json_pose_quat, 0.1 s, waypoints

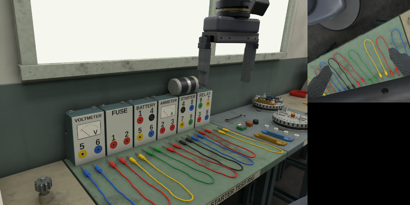R 287 195 340, 0 0 -100, 0 100 0, 110. Base. Camera -78 557 423, 85 -44 -28, -45 -89 3
{"arm": {"position": [0.287, 0.195, 0.340], "rotation": [0.000, 0.000, -1.000, 0.001], "gripper": 0.110}, "base": [0.000, 0.000, 0.000]}

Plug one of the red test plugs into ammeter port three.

{"arm": {"position": [0.287, 0.195, 0.302]}, "base": [0.000, 0.001, 0.000]}
